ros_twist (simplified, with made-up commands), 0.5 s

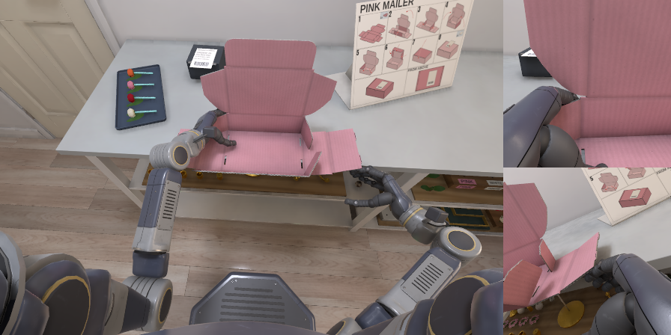R 403 -252 12, 29 85 -44, 96 -26 13, 76, tips 15 1 124, 20 92 126, 4 92 125, -12 93 122, -28 94 108. L 569 93 27, 35 -61 -71, -94 -23 -27, 67, tips 15 -7 123, 21 -89 126, 4 -89 125, -12 -90 122, -27 -90 109. Base. Camera 99 3 564, 53 3 -85, 5 -100 0

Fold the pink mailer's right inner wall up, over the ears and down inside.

right_twist: {linear: {x: 0.023, y: 0.088, z: 0.104}, angular: {x: -0.61, y: -0.17, z: -0.24}}
right_gripper: {position: 0.076}
right_thumb: {thumb_x: 0.000, thumb_y: 0.000, thumb_z: 0.000}
right_index: {index_x: 0.002, index_y: 0.000, index_z: -0.002}
right_middle: {middle_x: 0.000, middle_y: 0.000, middle_z: 0.000}
right_ring: {ring_x: 0.000, ring_y: 0.000, ring_z: 0.000}
right_little: {little_x: 0.000, little_y: 0.000, little_z: 0.000}
left_twist: {linear: {x: -0.001, y: 0.000, z: 0.000}, angular: {x: 0.00, y: 0.00, z: 0.00}}
left_gripper: {position: 0.066}
left_thumb: {thumb_x: 0.000, thumb_y: 0.000, thumb_z: 0.000}
left_index: {index_x: 0.000, index_y: 0.000, index_z: 0.000}
left_middle: {middle_x: 0.000, middle_y: 0.000, middle_z: 0.000}
left_ring: {ring_x: 0.000, ring_y: 0.000, ring_z: 0.000}
left_little: {little_x: 0.000, little_y: 0.002, little_z: 0.002}
cmd_vel: {linear: {x: 0.000, y: 0.000}, angular: {z: 0.000}}
